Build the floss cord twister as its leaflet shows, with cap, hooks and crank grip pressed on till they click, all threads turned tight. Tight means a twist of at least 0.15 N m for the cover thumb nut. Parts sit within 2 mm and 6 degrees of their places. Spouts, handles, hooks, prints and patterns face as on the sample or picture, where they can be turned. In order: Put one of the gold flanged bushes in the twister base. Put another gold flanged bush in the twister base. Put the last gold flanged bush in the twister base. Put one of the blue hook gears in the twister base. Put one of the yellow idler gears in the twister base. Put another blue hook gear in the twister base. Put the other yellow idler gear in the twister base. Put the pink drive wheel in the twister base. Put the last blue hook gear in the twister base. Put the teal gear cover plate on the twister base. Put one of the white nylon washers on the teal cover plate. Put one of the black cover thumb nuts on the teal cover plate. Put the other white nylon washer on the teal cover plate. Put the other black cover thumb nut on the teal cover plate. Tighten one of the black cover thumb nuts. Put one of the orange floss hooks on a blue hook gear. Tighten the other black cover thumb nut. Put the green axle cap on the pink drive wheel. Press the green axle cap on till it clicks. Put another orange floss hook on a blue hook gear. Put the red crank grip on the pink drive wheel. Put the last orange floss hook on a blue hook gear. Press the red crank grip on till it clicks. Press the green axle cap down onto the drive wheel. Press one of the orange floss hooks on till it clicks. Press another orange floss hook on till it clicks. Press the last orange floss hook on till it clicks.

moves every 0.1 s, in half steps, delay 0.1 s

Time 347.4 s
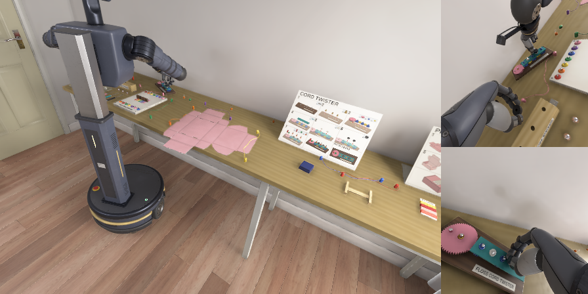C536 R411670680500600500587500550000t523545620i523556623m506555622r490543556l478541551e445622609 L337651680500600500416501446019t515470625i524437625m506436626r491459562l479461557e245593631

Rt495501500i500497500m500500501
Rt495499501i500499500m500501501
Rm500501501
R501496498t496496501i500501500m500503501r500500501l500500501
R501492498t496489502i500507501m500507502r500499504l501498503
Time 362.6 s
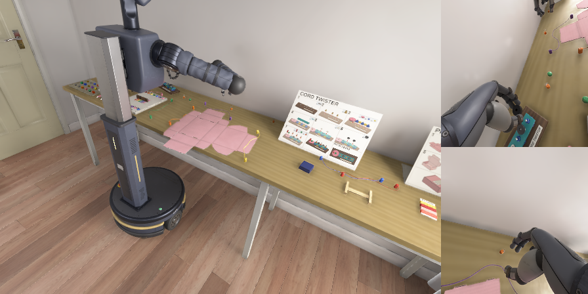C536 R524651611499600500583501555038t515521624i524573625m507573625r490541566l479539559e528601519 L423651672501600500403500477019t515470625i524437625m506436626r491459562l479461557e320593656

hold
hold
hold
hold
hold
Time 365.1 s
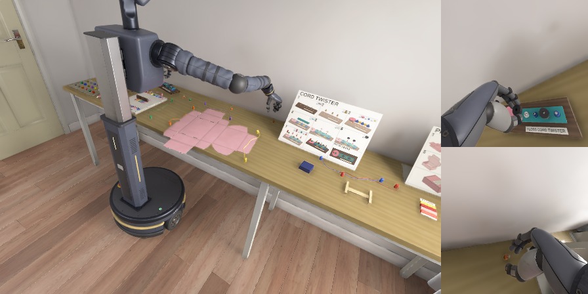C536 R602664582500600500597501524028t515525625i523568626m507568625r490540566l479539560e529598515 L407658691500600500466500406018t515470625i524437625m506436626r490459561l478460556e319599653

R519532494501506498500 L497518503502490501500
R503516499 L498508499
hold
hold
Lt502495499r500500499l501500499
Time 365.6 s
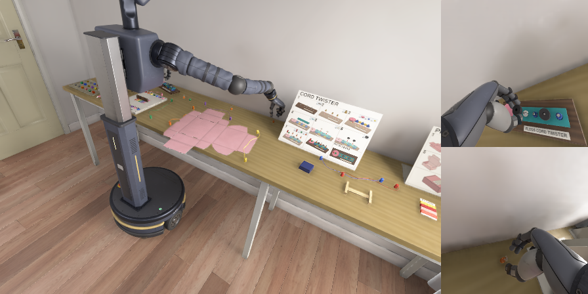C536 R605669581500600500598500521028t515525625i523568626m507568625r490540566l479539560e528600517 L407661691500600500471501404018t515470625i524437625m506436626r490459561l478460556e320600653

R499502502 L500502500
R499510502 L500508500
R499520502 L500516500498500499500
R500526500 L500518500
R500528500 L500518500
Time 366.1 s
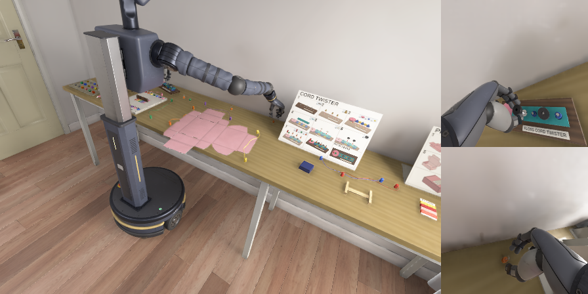C536 R605672581500600500598500521028t515525625i523568626m507568625r490540566l479539560e528602519 L407664691500600500470500404018t516470625i524436625m506436626r490459561l479460555e320602653

R499526502 L500516500
R500526500 L500512500
R498526499 L498508499t499495499
R500524500 L498508499
R500514500 L500508500
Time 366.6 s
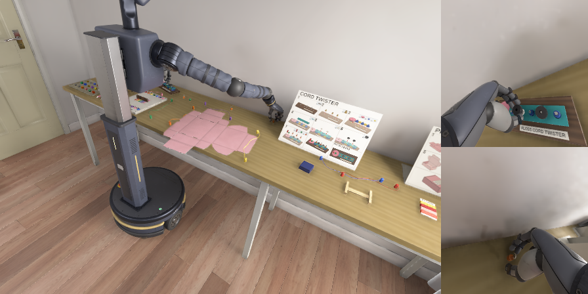C536 R605679581500600500598500521028t515525625i523568626m507568625r490540566l479539560e527605521 L407667691500600500471500404018t516470625i524436625m506436626r490459561l479460555e320603653

L500508500
hold
L500502500
R500500500
hold
Rt500505500i500494500m500495500
Rt500506500i500493500 Lt501494498i499503499m500503499
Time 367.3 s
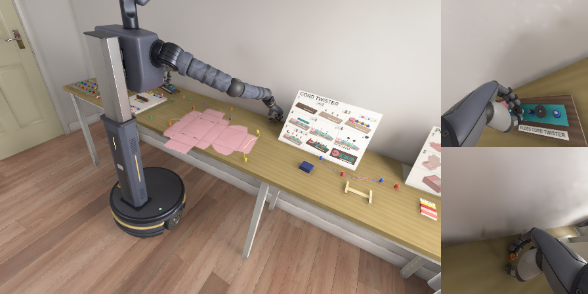C536 R605680581500600500598500521028t515525625i523568626m507568625r490540566l479539560e527606522 L407668691500600500471500404018t515470625i524437625m506437626r490459561l479460555e321603653

Rt500506500i500493500m500495500 Lt501493498r500499499
Rt500505500i500493500m500494500 Ll500500499
Rt500505500i500493500m500495500
Rt500505500i500493500m500494500 Lt501495499i500502500
Rt500506500i500492499m500494500
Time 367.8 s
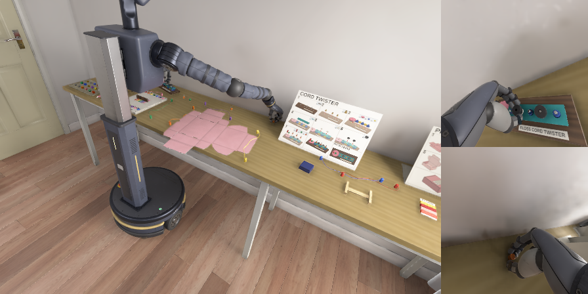C536 R605680581500600500598500521010t515534625i524557626m507559626r490540566l479539560e527606522 L407668691500600500470500404018t515470624i523437625m506437625r490458560l478460554e321603653

Rt500501500i500497499m500494500 Ll501500501
Rt500505498i499496498m500498498
R500502500t501509497i499496498m499498498r500500497l500500498 Lt501494499i499503499
Lt501493498l500500499
R500496500t501508498r500500497l501500497
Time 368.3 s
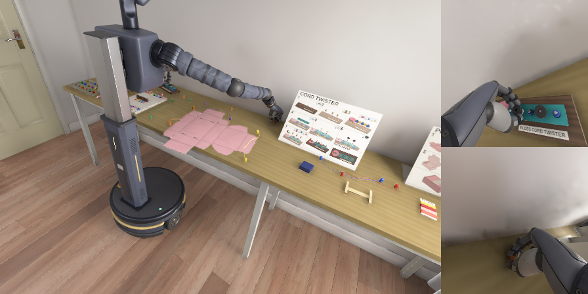C536 R605680581500600500598500521006t515535625i524554626m506557625r490540565l479539559e527606522 L407668691500600500470500404018t515470625i524437626m506437625r490458560l479460555e321603653

R498494499r500500497 Lt501494499
R490494498r500500497l501500498 Lt501495499i500502500
R478496496499498502500 Ll501500501
R466496494499484502500r500501498l500501498
R456498492500468500500 Lt501494498i500503499
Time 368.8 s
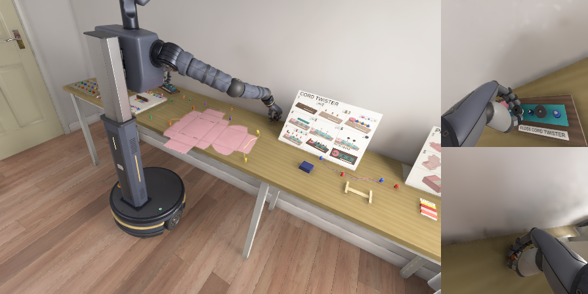C536 R602679580500600500597500523005t515535625i524554626m506557626r490540561l479539556e527604516 L407668691500600500470500404018t515470625i524437626m506437625r490458560l479460554e320603653

R453500489500450500500e501472441 Lt501493498
R452500491500436500500e501468447 Ll500500499
R454500491499432502500 Lr500500499
R456500492499432502500 Lt500495499i499502499
R459500491502434501500 Lr500500501
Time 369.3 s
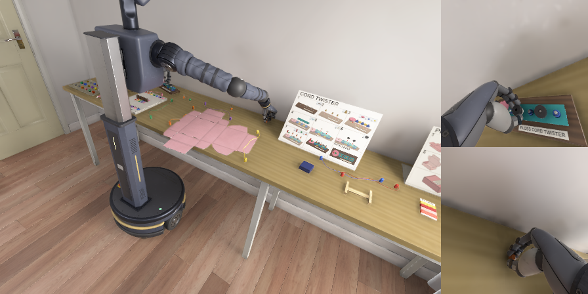C536 R589679578500600499574501568005t515535625i524554626m506557626r490541560l479540554e527597504 L407668691500600500470500404018t516470624i524437626m506437625r490458559l478460554e320603653

R459500491502434501500 Lr500500501l501500501
R463498495502440501500
R470498495502450501500
R480502497500468500500
R492508499500486500500
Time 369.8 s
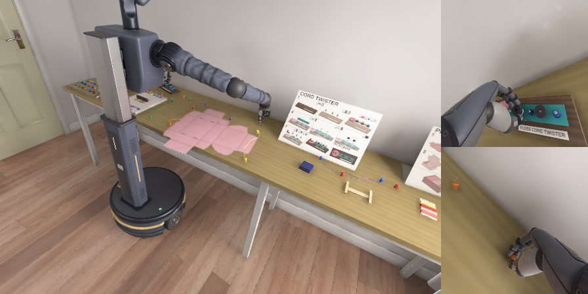C536 R580679576500600500530500595005t515535625i524554626m506557626r490541560l479540554e525598500 L407668691500600500470500404018t515470624i523437625m506437625r490458560l479460554e321603653

R498508499
R500504500
hold
Rt502507498m500496498r499501499l500500499
hold
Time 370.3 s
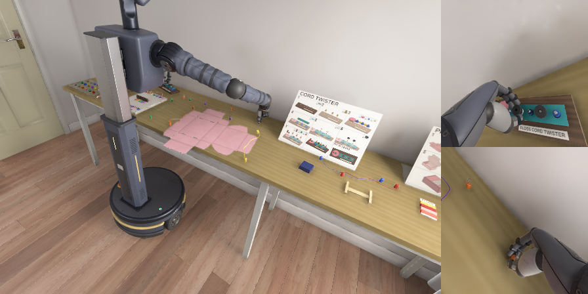C536 R579680576500600500527500596005t515535625i524553626m506557625r490541560l479540554e525599500 L407668691500600500470500404018t515470624i523437625m506437625r490458560l479460554e321603653

Lt501490497i500504499m500505498
Lt502486496i499506498m500507497r500500498l500500499
L499500502r500499497l500499498
L499500502t502486496i499507498
L497504501499528502500t501486496i499506499r500499498l500499498
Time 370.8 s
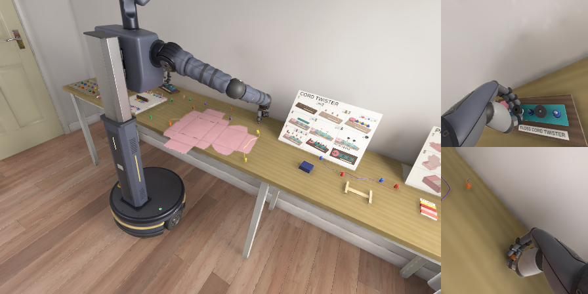C536 R579680576500600500527500596005t515535625i524554626m506557625r490542559l478540554e525599500 L407668691500600500470500404017t516469624i523437625m507437625r490458558l478459553e321603653

L496510499499574502500t501487497i499505499m499506498r500499498e463466495
L495510496500592500500t501486496i499506499e463454497
L494508498500580500500t501485496i499507498m500507498l500500499e477462500
L494510500498568499500t501485495i499509497m500508497e490472503
L494510500498564499500t501485495
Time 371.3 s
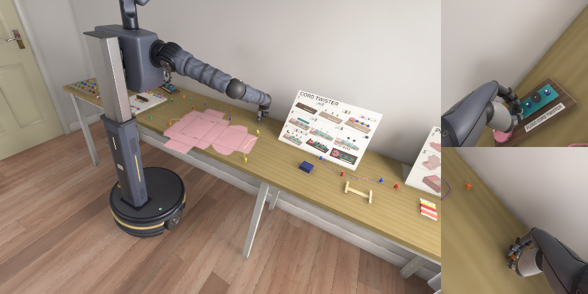C536 R579680576500600500527500596005t515535625i524554626m506557625r490542559l478540554e525599500 L406668691500600500418500443016t516468624i524437625m506437625r490457556l478458551e314594652

L495508502499562502500
L495508502499560502500
L495508502499560502500
L495508502500566500500e524530505
Rt500507498m500497499 L497508503500578500500e539554504
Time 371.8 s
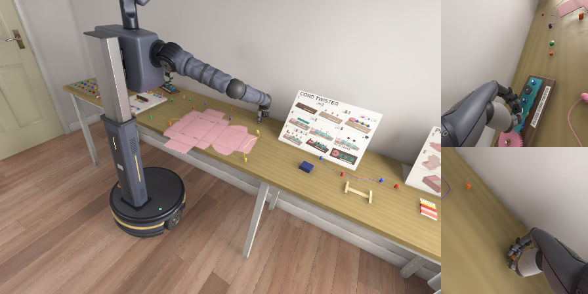C536 R579680576500600500527500596005t516535625i524554626m506557625r490542559l478540554e525599500 L406668691500600501400500496016t517468624i524436625m506437625r490457556l478459551e318595654

L496508505499590502500e559556507
L499508504499602502500e587536519
L502508501497608501500e606516525
L502506501497578501500
L500506500499534502500t499485495i498510497
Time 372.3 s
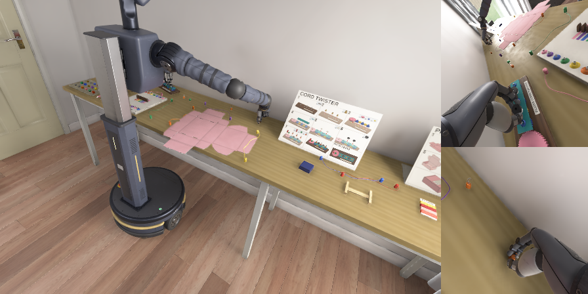C536 R579680576500600500527500596005t515535625i524553626m506557625r490542559l478540554e525599500 L407668692500600500429500571016t517468624i524437625m506438625r490457556l478459551e338603658

hold
hold
L500504500t500487496i498508498m500507498
L501500498499492502500t500494499i499503499m500503499
L498498499500452500500t501500500i500499500m500499500
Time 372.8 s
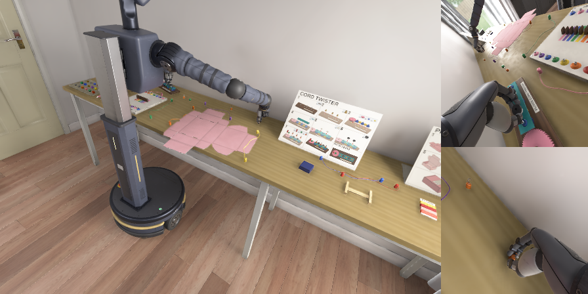C536 R579680576500600500527500596005t515536625i524553626m506557625r490542559l478540554e525599500 L407668691500600500430499572017t516469624i524437625m506437625r490457556l478459551e338603659

L496498500500412500500t501501500i500498500m500498500
L494498500500400500500t501502500i500496500m500497500e407484476
L496498499501404498500t500504500i500496500m500497500
L499498497501412498500t499505500i500496500m500497499r500502503l500501503
L500500496500422500500t499505500i500497500m500497499r500501503
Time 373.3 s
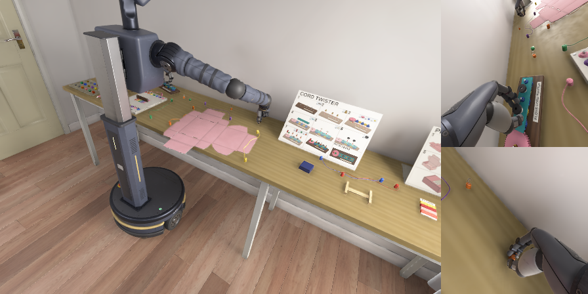C536 R579680576500600500527500596005t515536625i524553626m506557625r490542559l478540554e525599500 L406668691499600500400499498026t516473624i524431625m506432625r490457556l478459551e318599653

L500500496498430499500i500499500m500498500r500502507l501502506
L501500496499432497500r500500504
L503500497501432498500r500501503l500500503
L501500498500432500500r500500502l500500502
L503500499500430500500
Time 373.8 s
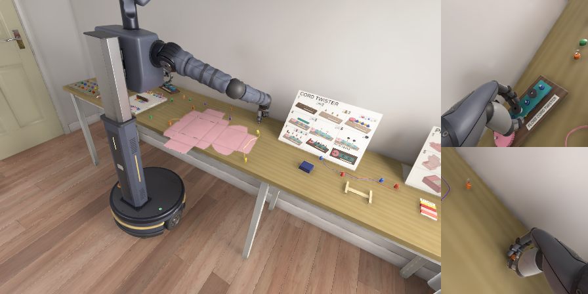C536 R579680576500600500527500596005t515536625i524553626m506557625r490542559l478540554e525599500 L406668690499600499420499440031t515476624i524430625m506430625r490459563l478460557e313599651

L503500499500422500500r500500502l501501502
L504500501500404500500r500500502l501500501
L504500501502390501500l501500501
L506500502502384501500r500501501l500500501
L504500501500382500500r500501501
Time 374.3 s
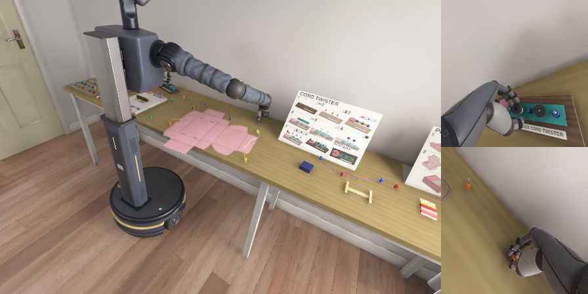C536 R579680576500600500527500596005t515536625i524553626m506557625r490542559l478540554e525599500 L407668690501600500496500400031t515476624i524430625m506430625r490459565l479461559e325611652

L501500503499382502500e608544508
L499502502499398502500
L501502503499442502500
R500500500 L500502500
hold
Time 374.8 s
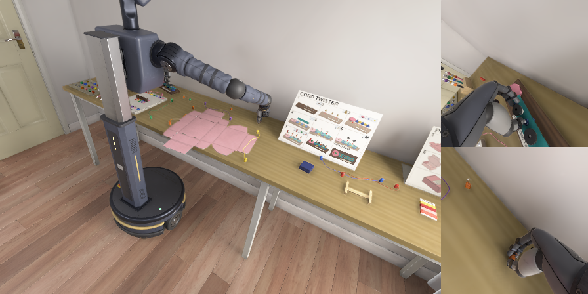C536 R580680576500600500527500596005t515536625i524553626m506557625r490542559l478540554e525599500 L407668691501600500560500420031t514476624i524430625m506430625r490460566l479461560e343618652

hold
hold
Lt501498500i500502500m500503500
Lt501496500i500505500m500505500
L499502502m500505500
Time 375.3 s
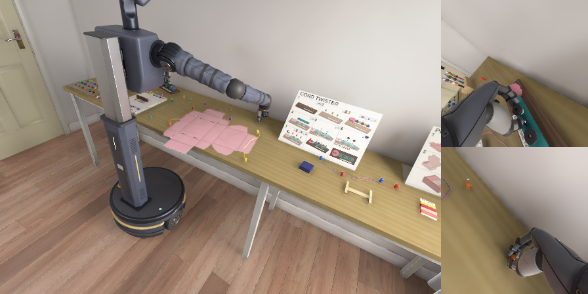C536 R579680576500600500527500596005t515536625i524553626m506557625r490542559l478540554e525599500 L407668691501600500560499420028t514475624i524432625m506432625r490460566l479461560e343618652

Lt501496500i500505500m500505500
Lt501496500i500504500m500504500
Lt501496500
Lt501496500m500501500
Lt501496499i499503499m500503499l500500499
Lt501490497i499506498m500506497r500500497l501500498
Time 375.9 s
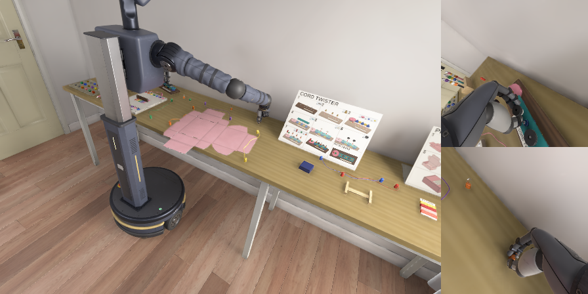C536 R579680576500600500527500596005t515536625i524553626m506557625r490542559l478540554e525599500 L407668691501600500560500420018t515470624i524437625m506437626r490460566l478461559e343618652

Lt502485495i498509497m500509496l501500497
L500500500500502500500r500500497
L501504498500538500500t501485495m499509497r500500497l501500497
L501508496500582500500i499509498r500500497e427472501
L498508495500608500500r500500497l501500498e404458499
L496508494500614500500t501486496r500500497l500500498e400452493
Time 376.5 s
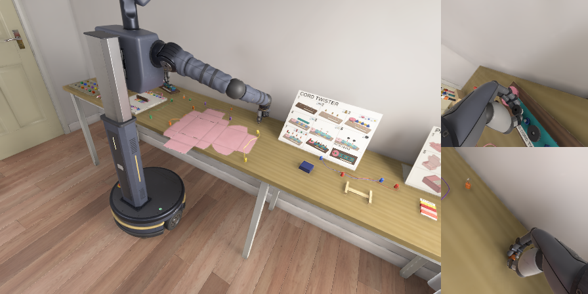C536 R579680576500600500527500596005t515536625i524553626m506557625r490542559l478540554e525599501 L407668691500600500526500403016t515469623i524438625m506438625r491460561l480461555e331613652

L495508496497616501500
L495508496497614501500i498510497r500499497l500500498
L495508496498602499500e447452493
L494508498498586499500e470454501
L494508498498576499500t500488497i498509497m501508497r499499499l500499499
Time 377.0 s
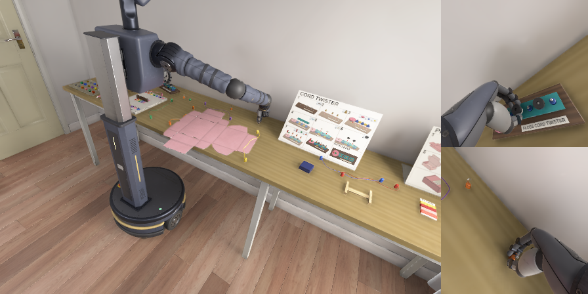C536 R579680576500600500527500596005t515536625i524553626m506557625r490542559l478540554e525599500 L407668691500600500433500425016t515468623i524438626m505438625r491460558l479461553e315600651

L494506500498570499500
L494508500499566502500
L493508502499564502500r500499499l500499499
L493508502499564502500i499508497
L494508504499570502500r500498499l500499499
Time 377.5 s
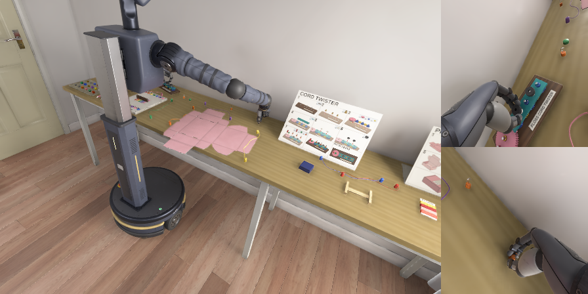C536 R580680576500600500527500596005t515536625i524553626m506557625r490542559l478540554e525599500 L407668691499600500402499478016t514469624i524438625m507438625r490458557l479460551e316597653

L496506505498576499500l500499500e540536506
L496506505498584499500m499508497l500499500
L499508504497596501500
L501506503499594502500
L502504501500558500500t500487496i498510497
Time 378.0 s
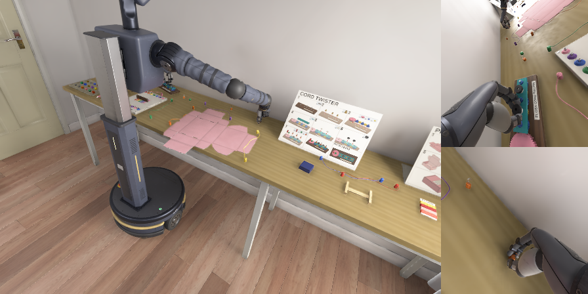C536 R579680576500600500527500596005t515536625i524553626m506557625r490542559l478540554e525599500 L407669691500600500414500552016t515469624i524438625m506438625r490457556l478458551e333603657

L499504502500522500500t500486495
hold
hold
L499502502t500490497i499506498m500505498
L499500502499492502500t500498500i500501500m500501500
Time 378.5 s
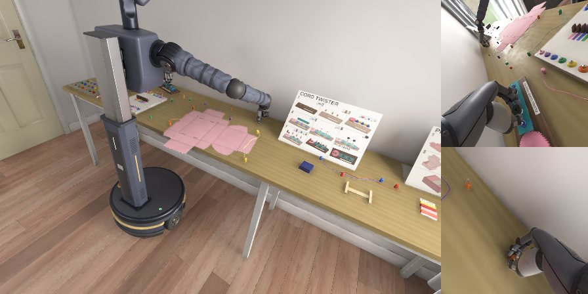C536 R579680576500600500527500596005t515536625i524553626m506557625r490542559l478540554e525599501 L407668691500600501425500566016t515469624i524438625m506439625r490457556l478458551e335604658

L497498501499454502500t500501500i500499500m500499500
L495496502500414500500t500502500i500497500m500498500
L494496500500402500500t500503500i500496500m500496500
L496498499500410500500t500505500i500495500m500495500r500501501l500500501e431478479
L499500497501418498500i499496499m500495499r500503503l501502503
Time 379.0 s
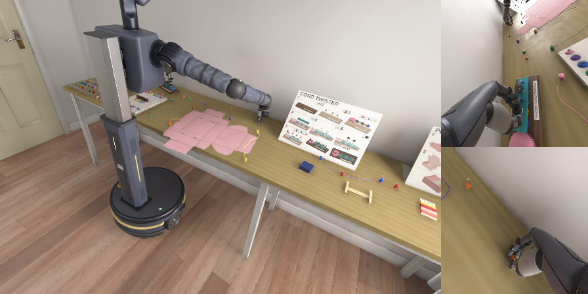C536 R579680576500600500527500596005t515536625i524553626m506557625r490542559l478540554e525599500 L406668691499600500401499514023t515472624i525434625m506434626r490457556l478458551e319601653

L501500498501424498500i499497500r500502506l500501503
L501498496499430497500m500498500r500500505l501502505
L501498496499430497500r500500503l500501503
L501500496500428500500r500500502l500500502
L503500499500426500500t500501501r500500502l500500502
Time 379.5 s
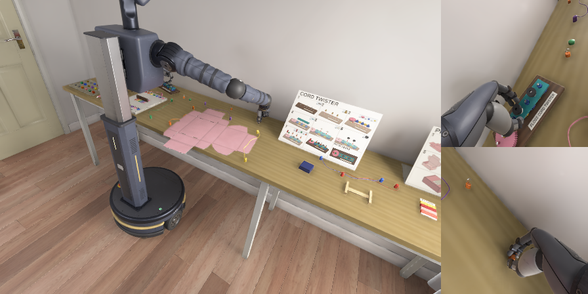C536 R579680576500600500527500596005t515536625i524553626m506557625r490542559l478540554e525599501 L406668690500600499414499449031t515475624i524430625m506430625r490459562l478461556e313600650

L503500499500422500500r500500502
L502500501500408500500r500500502
L504500501500394500500r500500502l501500502
L506500502502386501500
L506500502502384501500r500501501
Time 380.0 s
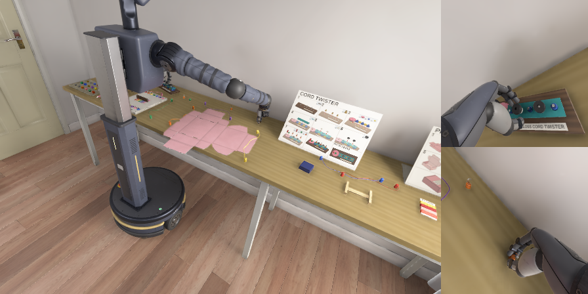C536 R579680576500600500527500596005t515536625i524553626m506557625r490542559l478540554e525599500 L407668690501600499479499402032t515476625i524430625m506430625r490459565l479461559e324611651

L503500503500386500500r500501501e603546509
L501502503499390502500
L499502502499428504500
L500502500499470504500
hold
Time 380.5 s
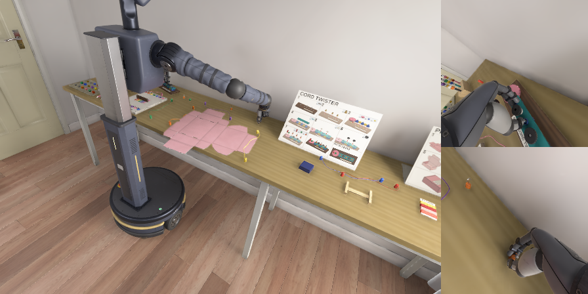C536 R580680576500600500527500596005t515536625i524553626m506557625r490542559l478540554e525599500 L407668691500600500559500419032t514477625i524430625m506430625r490460566l479460559e343619652

L500502500500500500500
Lt501499499
hold
hold
L497500501t501500500i500504500m500503500
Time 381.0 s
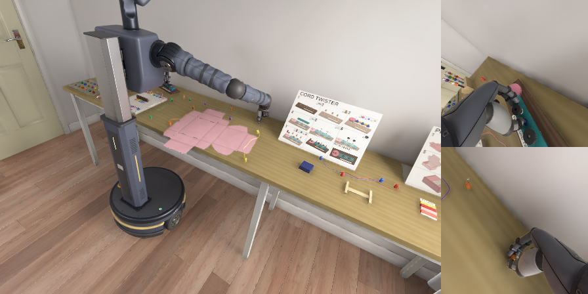C536 R579680576500600500527500596005t515536625i524553626m506557625r490542559l478540554e525599500 L407668691500600500560500420032t514477624i524430625m506430625r490460566l479460559e344619651

L497500503t501501500i500505500m500505500
Li500505500
L498502499500508500500i500505500m500505500
L499506497500546500500i500501500m501500500
L500508496500588500500t501494499i500502499m500501499r500500499l500500499e421468500
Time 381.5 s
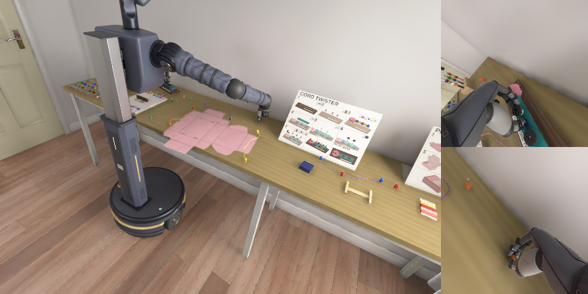C536 R580680576500600500527500596005t515536625i524553626m506557625r490542559l478540554e525599500 L407668691500600500555500416027t515478624i524436626m506435625r490460566l479460559e340618651

L498508495500610500500t501488498i499504498m500504498r500500497l500500497e401456497
L497502497500614500500t501483496i499507497m499506497e402450493
L497502497498614499500t501487497i499507498m500506498r500500497
L497500497498612499500t500489497i499509498m500506498r500500497l501500498
L496498499499598497500r500500497l501499498e452448497
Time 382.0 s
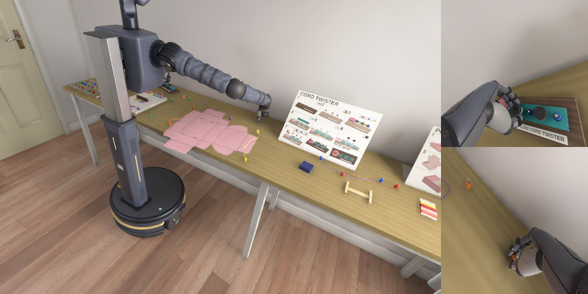C536 R579680576500600500527500596005t515536625i524553626m506557625r490542559l478540554e525599500 L406670691499600499460499408017t516469623i524436625m506438624r490460563l479460557e317606650

L498500499499584497500r500500497l501499498
L497500501501574498500t501489497i499509498r500500497l500500498
L497500503500570500500m500506498l500500498
L497500503500566500500r500499497l500500498
L498500506498564499500
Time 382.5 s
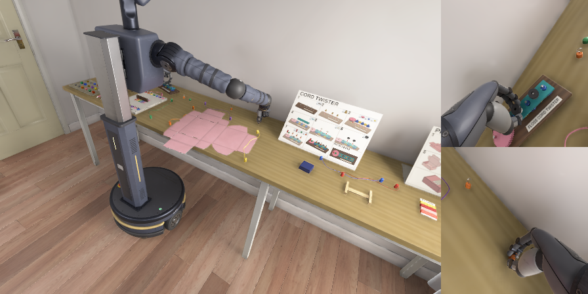C536 R579680576500600500527500596005t515536625i524553626m506557625r490542559l478540554e525599500 L406669691499600500409499459016t516469623i524437625m506438624r491460559l479460553e314598651

L498500506498568499500l500499498
L500500504500574500500
L501500503500578500500r499499499e547534511
L503500503498586499500
L506500502498600499500
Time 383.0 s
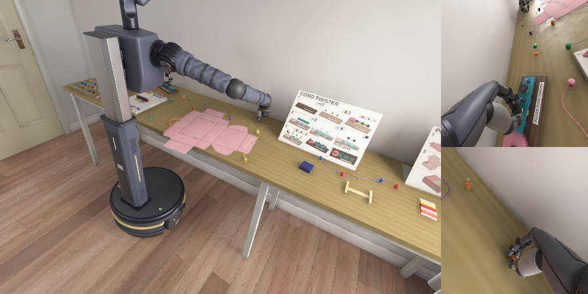C536 R579680576500600500527500596005t515536625i524553626m506557625r490542559l478540554e525599500 L405669691499600501403499523016t516470623i524438625m506439624r490459557l479459551e324604654

L506498500498586499500t501488497m500505499r500498499
L504498500498546499500
hold
hold
L503500499t500484496i498510497m499506498
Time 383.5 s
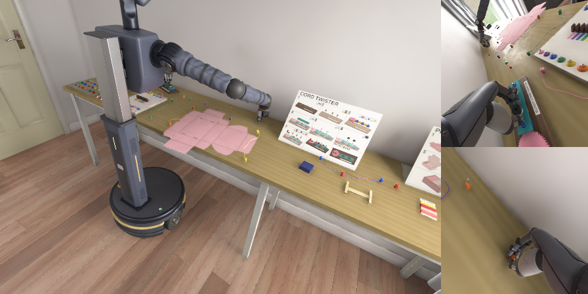C536 R579680576500600500527500596005t515536625i524553626m506557625r490542559l478540554e525599500 L406669692500600500424500565017t516470624i524438625m507439625r490457556l478459551e335605657

Rt502507498
hold
L504500500
Lt501485495
Lt501486496i498508498m500504499
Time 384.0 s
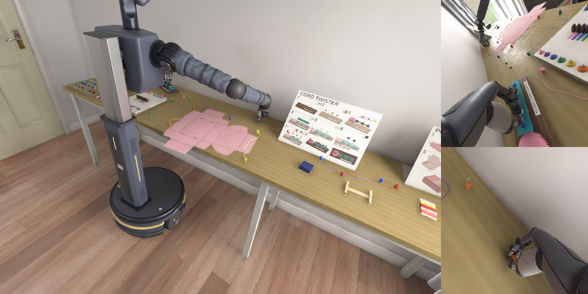C536 R579680576500600500527500596005t515536625i524554626m506557625r490542559l478540554e525599500 L406669691500600500424500565016t516471624i524439625m506440625r490457556l478459551e336605657

Lt501487496
hold
Lt500491498i499506499m500503499
L500500500t500497499i500502499m500501499
L500498500t500501500i500499500m500499500
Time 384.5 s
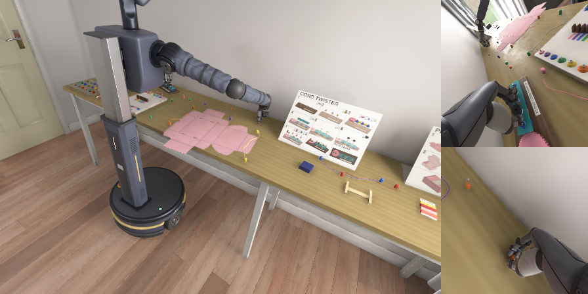C536 R579680576500600500527500596005t515536625i524554626m506557625r490542559l478540554e525599500 L406669691500600500424500565017t516472624i524439626m506440625r490457556l478459551e335605657

L500496500t500502500i500498500m500498500
L499492502502492501500t500503500i500496500m500497500
L496492500502454501500t500504500i500496500m500495500
L494496500499414502500t500504500i500494499m500493500r500502504l500500503
L493498497498402499500t500501500m500494500l500501503e414482474
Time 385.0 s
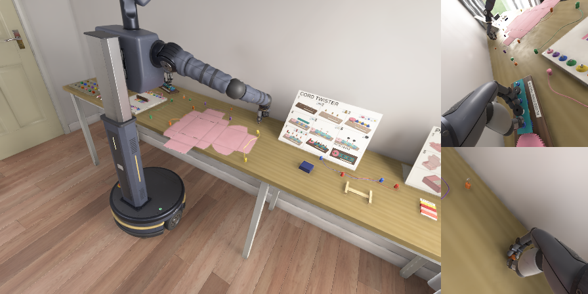C536 R580680576500600500527500596005t516536625i524554626m506557625r490542559l478540554e525599500 L406668692499600500408499538027t516476624i524433626m506435625r490457556l478459551e326604655

L496500499501408498500i500497500r500502507l501502506
L499500497501416498500t499499500l500501504
L501500496500424500500r500500504l500500503
L501500496500430500500r500500502l500500502
L501500496501430498500r500500502
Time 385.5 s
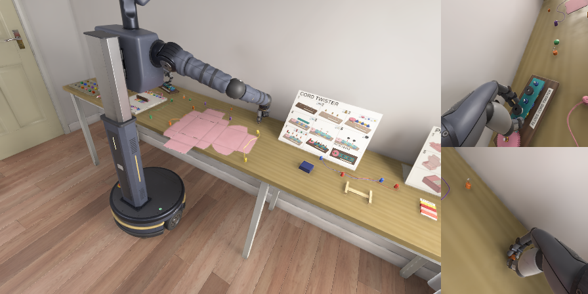C536 R579680576500600500527500596005t516536625i524554626m506557625r490542559l478540554e525599501 L405668691499600500406499465030t515476624i524430626m506431625r490459564l478460557e314599650

L501500496499428497500r500500502
L503500499500426500500l500500501
L504500501500422500500
L504500501500406500500
L504500501500392500500
